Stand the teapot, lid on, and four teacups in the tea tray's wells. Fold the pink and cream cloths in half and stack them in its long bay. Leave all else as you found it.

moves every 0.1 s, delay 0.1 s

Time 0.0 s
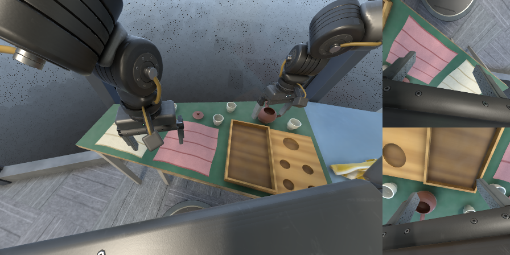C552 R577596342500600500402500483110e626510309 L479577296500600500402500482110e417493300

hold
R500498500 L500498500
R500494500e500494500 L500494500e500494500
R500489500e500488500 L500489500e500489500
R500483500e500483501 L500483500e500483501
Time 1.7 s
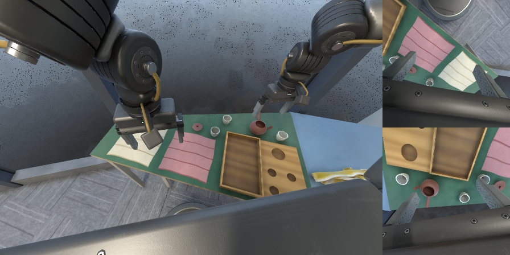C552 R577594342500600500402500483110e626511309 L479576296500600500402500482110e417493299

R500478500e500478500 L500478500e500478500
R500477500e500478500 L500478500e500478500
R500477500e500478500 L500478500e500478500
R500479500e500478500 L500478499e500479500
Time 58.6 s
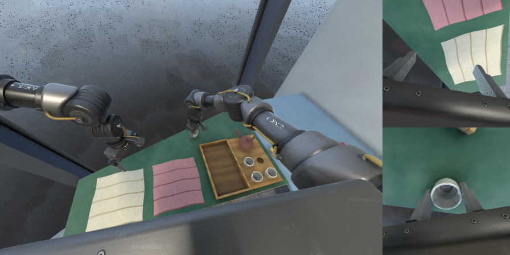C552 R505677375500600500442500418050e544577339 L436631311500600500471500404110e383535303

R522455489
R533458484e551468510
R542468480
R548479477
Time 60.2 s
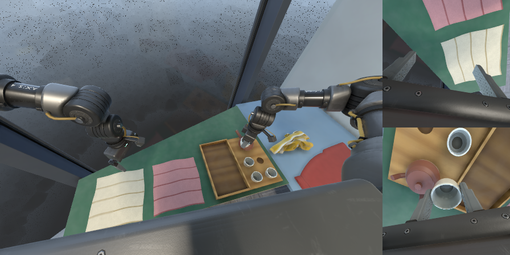C552 R577653342499600500442500418050e627557321 L436631311500600500471500404110e382535303

R549511477
R543522480
R534530483
R521530490e506507490
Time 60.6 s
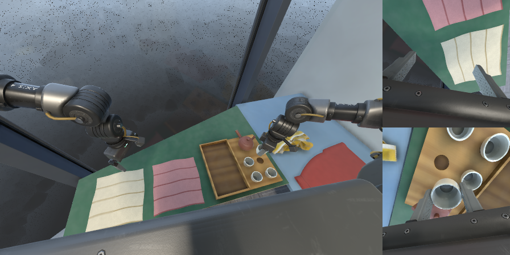C552 R596658333499600500442500418050e642559305 L436631311500600500471500404110e382535303

R509524496e500506499
R502513500
hold
hold
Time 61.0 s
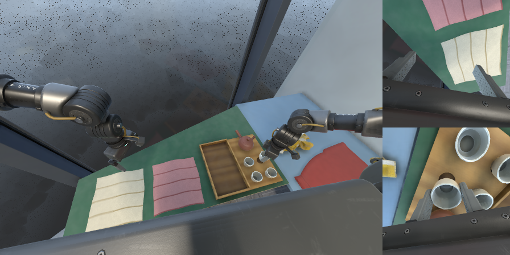C552 R602668330500600500442500418050e643562302 L436631311500600500471500404110e382535303

hold
hold
R499508500
R499516499
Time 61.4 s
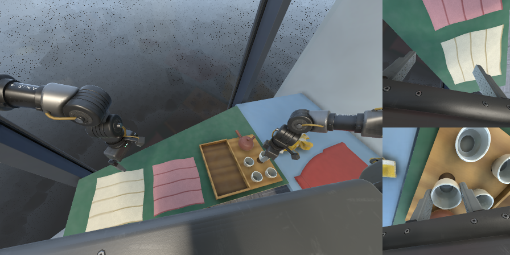C552 R602668330500600500442500418050e643562302 L436631311500600500471500404110e382535303

R500518499
R500514499
R500510500
R499506500500499500516
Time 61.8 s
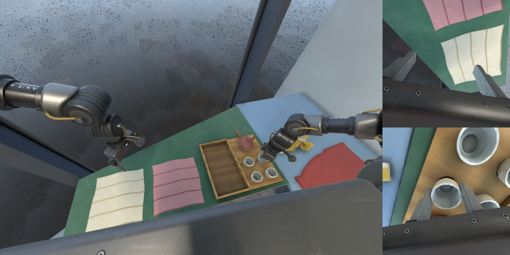C552 R602675330500600500442500418050e641565304 L436631311500600500471500404110e382535303

R500503500
R500501500
hold
hold
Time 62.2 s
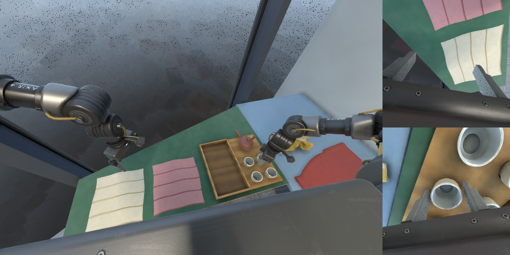C552 R602676330500600500443500418066e641566304 L436631311500600500471500404110e382535303

hold
hold
R500486500 L501502498500492500497
R499472500500499500500 L502505497500484500493
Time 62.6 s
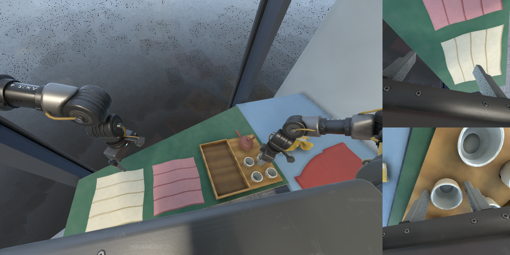C552 R602676330500600500443500418066e641566304 L436631311500600500472500404110e382535303

R494463499500494500500 L504507495500475500500
R489464496500487499497 L505509494500469500491
R481476495500477499500 L505509493500466500500
R475490494500469500500e490496515 L505510494500465500496e505507505
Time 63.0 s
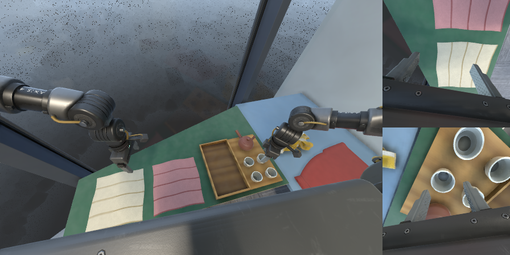C552 R599662329500600501454501411063e643561302 L438634309500600500510500400097e383537305

R472499493499465500500 L505510494500465500500e506506505
R471500494500465500497 L505510494500465500495
R471501492500465500500 L505510493500466500500
R471500492500465500500 L505509493500466500495
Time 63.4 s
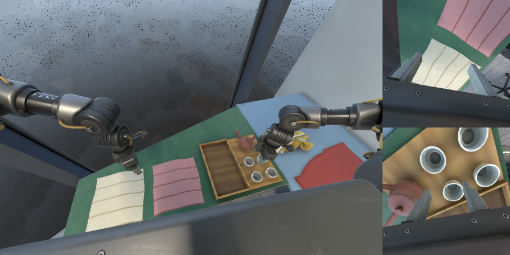C552 R588661326500600500501500400060e638560309 L440639306500600499556500417088e386541306

R471500492500464500500 L505509493500465500500
R471500493500465500496 L505510494500465500495
R472500493500465500500e477502523 L505510494500466500500e508507506
R471500493500465500500 L506510494500465500495
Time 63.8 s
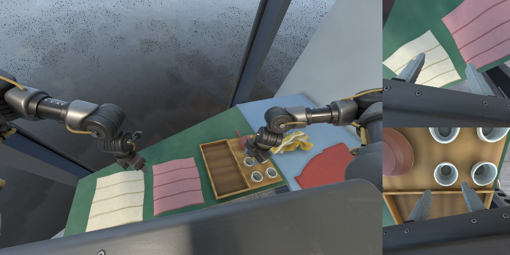C552 R576661323500600500550500413056e630563317 L442643304500600499589500454078e388545308

R471500493500465500500 L505509494500465500500
R471500492499465500497 L505509493500465500496
R471499492499465500500 L505509493501466500500
R472500493500465500500 L505510493500466500495
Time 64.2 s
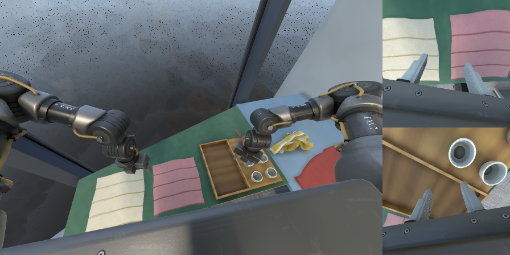C552 R564661320500600500586500449053e619564327 L444646301500600500600500502069e390549310

R472500493500465500500e468503519 L505510494500465500500e508508504
R472500493500465500496e466503518 L505510494500465500495
R471500493500465500500e465501518 L505510494500465500500
R471500492500465500500 L505510493500465500495
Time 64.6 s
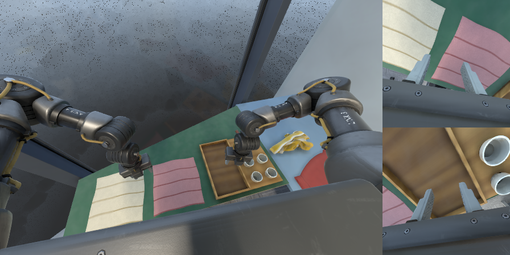C552 R552661317500600500600500497049e606566334 L446651298500600500587500549059e394553312

R471499492500465500500 L505509494500465500500
R471500492500465501497 L505509493500465500495
R472500493500464500500 L505509494500465500500
R472500493500465500500 L506510493500466500496
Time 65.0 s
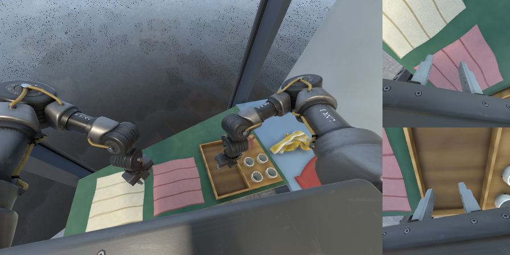C552 R541661314500600500589500546046e591567340 L448655296500600500553500585049e397557313

R471500493500465500500 L506510493500465500500
R471500493500465500496 L505510493500465500495e510509503
R471500492500465500500 L505509494500467500500
R471500492500464500500e463496505 L505510495500469500500
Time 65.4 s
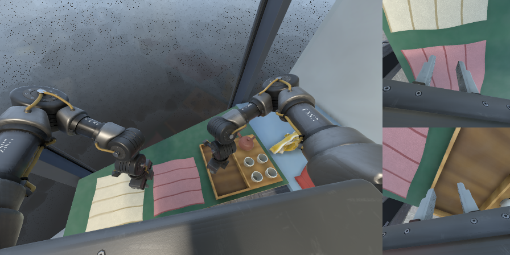C552 R529661311500600500555499583042e576569342 L451659293500600500507500600040e400562314

R471500492499464500500e459487504 L504512495500477500500
R471499493500465500497e459487502 L501514497500485500500
R472499494500466500500e466494500 L500510499500493500500
R474501493500468500500e470499498
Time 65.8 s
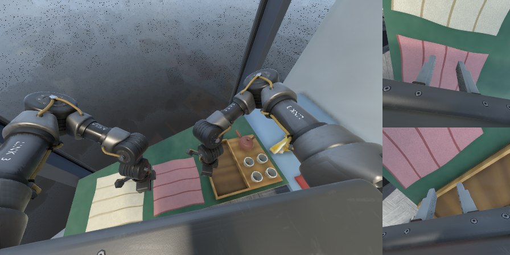C552 R517661307500600500508500600039e559566344 L452664292500600500477500597040e402567314

R481506495500476500500
R489510497500485501500
R495508499500493501500
hold
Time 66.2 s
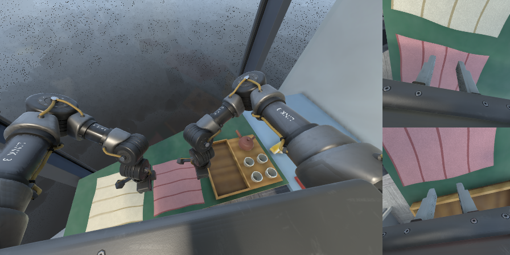C552 R510664306500600500477500597039e550567342 L452664292500600500477500597040e402568314

R500500500
hold
hold
R501510500 L501510500
R502521500 L501521500
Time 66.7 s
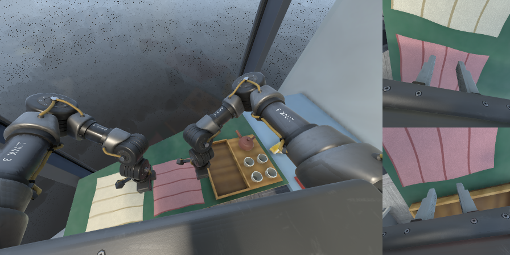C552 R510664306500600500477500597039e550568342 L452664292500600500477500597040e402568314

R502532500 L501531499
R500535500 L500535500
R500531500 L500531500
R500522499500500500500 L500522499
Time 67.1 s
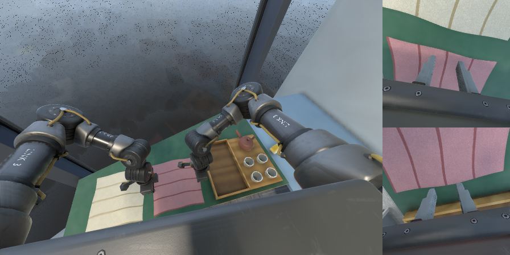C552 R510676306500600500477500597039e551578340 L452676292500600500477500597040e401578311

R501515500 L500515499
R500510499 L500510500
R500506500 L500507500
R500504500500499500494 L501504500500499500493e502501501
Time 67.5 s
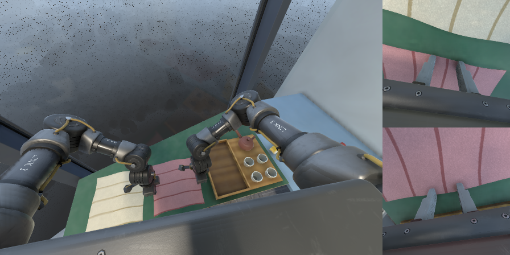C552 R510683306500600500477500597039e552583338 L452683292500600500477500597040e401584309

R500504500 L500504500
R500504500500499500490 L500504500500499500490
R500504501500501500490 L500504500500500500490
R500504501500502500490 L500504501500501500490
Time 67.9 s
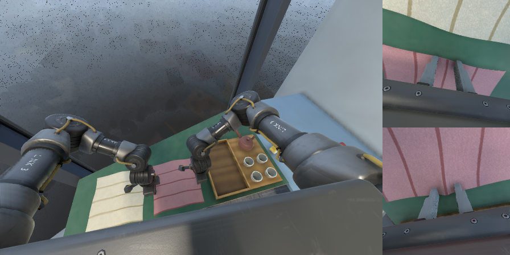C552 R510683306500600500476500597031e552583339 L452683292500600500476500597032e401584310

R500505501500501500500
R500505501500499500490 L500504501500499500490
R500505501500500500490 L500504501500500500490
R501505501500501499494 L500504501500501500492
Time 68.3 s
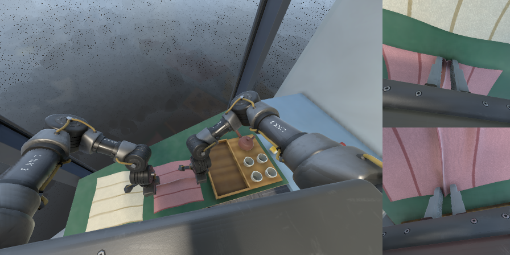C552 R510683306500600500476500597015e552583339 L452683292500600500476500597015e401584310

L500505501500500500494
R501505501500499500493 L499505501500499500497
R501505501500500500500
L500505501500501500500
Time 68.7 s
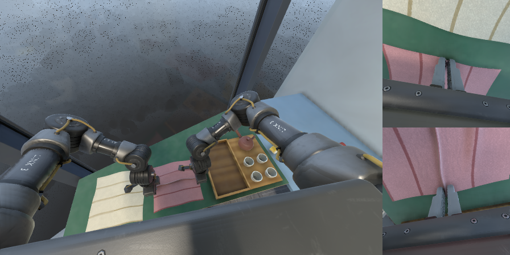C552 R510683306500600500476500597007e552583339 L452683292500600500476500597007e401584310

L499505501500500500500
R501505502500499500500
R501505502500500500500
R501505501500501499500 L499504501500501501500
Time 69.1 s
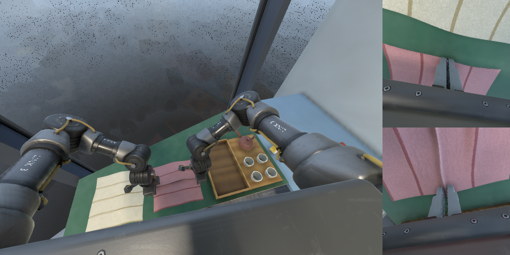C552 R510683306500600500476500597007e552583339 L452683292500600500476500597003e401584309

R501500501 L499500501
R501495501 L499495501499500500500
R500490501500500500495 L500489501
R500486500 L500486500
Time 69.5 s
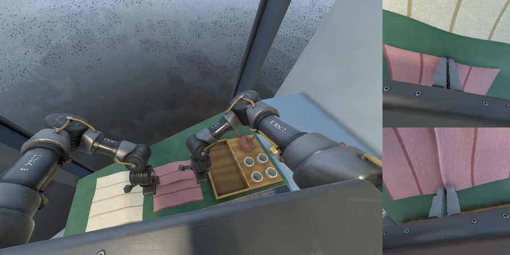C552 R510682305500600500477500597005e552583338 L452682291500600500477500597003e401583309

R500488500 L500488499
R500493500 L500493499
L501497500
hold
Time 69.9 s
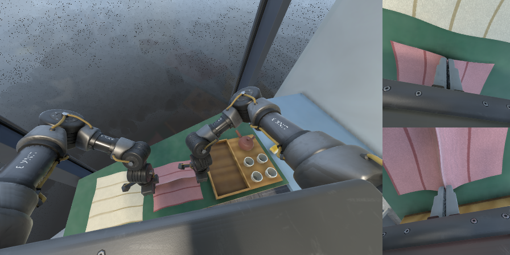C552 R510678306500600500477500597002e552580340 L452678292500600500477500597003e401580310

R500500500
L500500500
hold
hold
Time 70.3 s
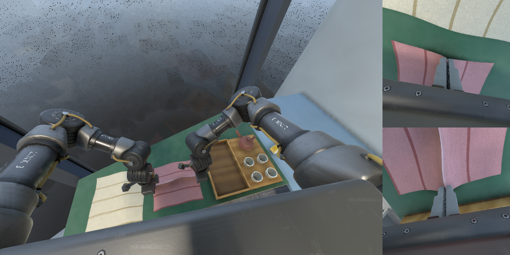C552 R510678306500600500477500597002e552579340 L452678292500600499477501597003e401580310

hold
R500489500e497488503 L500489500
R500475500 L500476500
R500461500 L500461502e504465511
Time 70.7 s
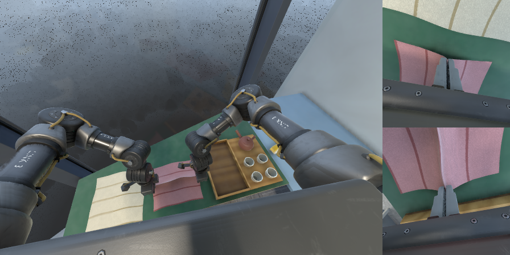C552 R510675305500600500477500597002e552578340 L452675292500600500477500597003e401579310

R501453500499501500500 L500453504500502500500
R503451502500505500500 L500451514500506501500
R505456504500510499500 L501457525500510501500
R506468506500515499500 L502468536500514500500
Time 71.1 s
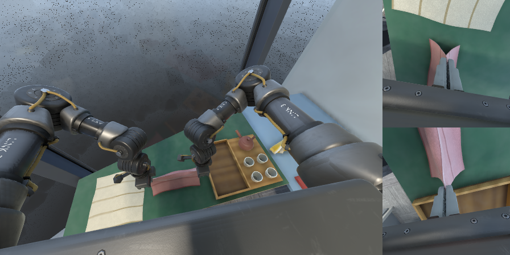C552 R511656306499600500481500598002e551563343 L452656296500600500482500598003e402562315

R506479508499517499500 L503478543500517500500
R505488509499518500500 L505487546500518500500
R504493509500518500500 L507493547500518500500e505487502
R503496509500519500500 L508496547500518500500e510489504
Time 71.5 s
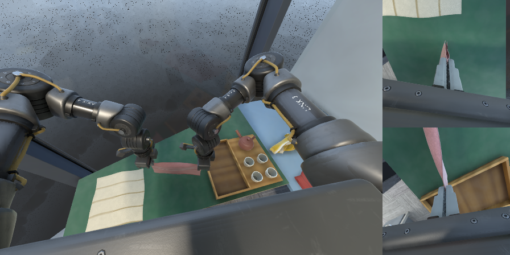C552 R513647310500600500506500600002e555554344 L454647313500600500506500600003e400550315

R502496509500518500500 L508495546500518500500e514490505
R500495509500519500500 L510495546501519500500
R499497508500519500500 L511497545501519500500
R497495510501518500500 L512495546501519500500
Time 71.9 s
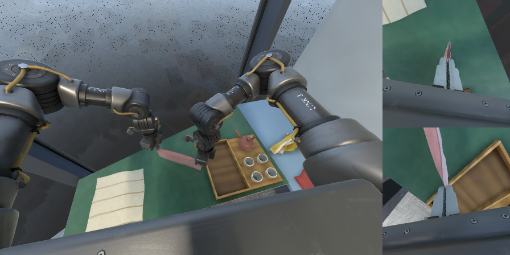C552 R514646313500600499532500595002e558552345 L457646332500600499532501595003e406547317

R497495511501518500500 L513495545501518500500
R496496510500518500500 L514496542501518500500
R496496510500516500500e501494500 L513496538500517500500
R496497508500513500500e499493500 L511497529500513500500
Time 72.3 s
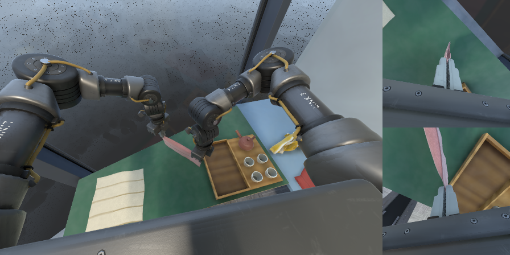C552 R512644317500600500555500584002e560551345 L462644350500600499555501584003e417545320

R497498505500508500500e499495500 L508498519501508500500
R498499502500504500500 L503499510501504500500
L501500503
R499499500
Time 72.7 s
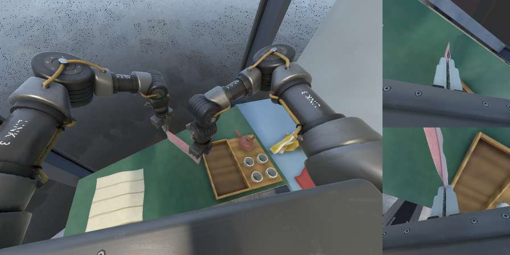C552 R511644319500600500563500577002e559549345 L465644357500600500563500577003e425545321

R500500500
hold
hold
hold
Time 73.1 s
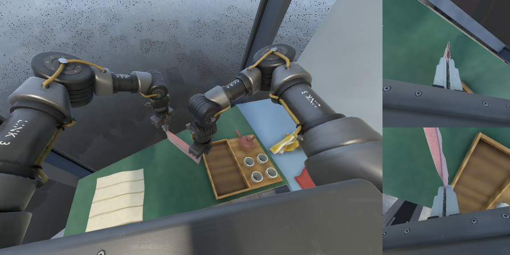C552 R511644319500600500563500577002e559549345 L465644357500600500563500577003e425545321

hold
hold
L499500500 B500500498
B500500490
B500500478
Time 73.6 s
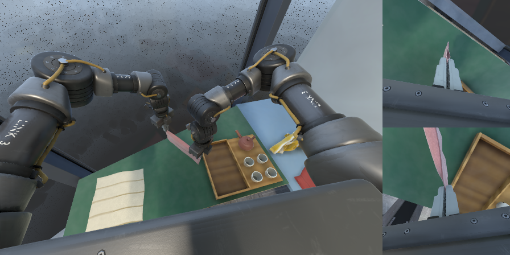C552 R511644319500600500563500578002e559549345 L465644357500600500563500578003e425545321

L502500500500501500500 B500500465
B500500453
R502500500500501500500 B500500443
B500500435
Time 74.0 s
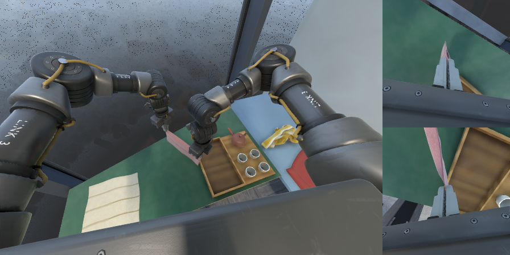C552 R511644319500600500563500578002e560549345 L465644357500600500564500577003e425545321

L501499500 B500500429
B500500426
R501500499 B500500425
B500500428
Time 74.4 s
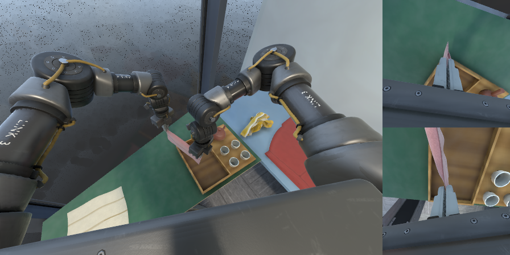C552 R511644319500600500564500577002e559549344 L465644358500600500564500577003e425545321

B500500431
B500500438
B500500447
L499500499 B500500458
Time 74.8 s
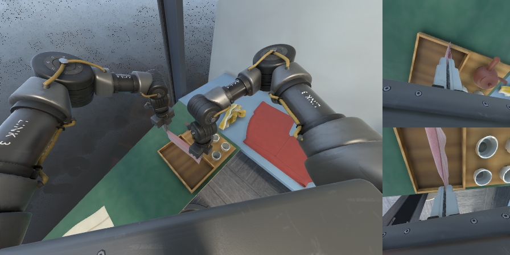C552 R511644319500600500564500577002e559549344 L465644357500600500564500577003e425545321

R499499500 L498500499 B500500469
R498499500 B500500482
L498500500
L497500500
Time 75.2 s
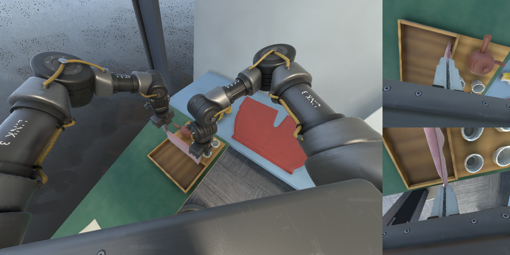C552 R511644319500600500564500577002e559549345 L465644357500600500564500577003e424545321

hold
hold
hold
hold
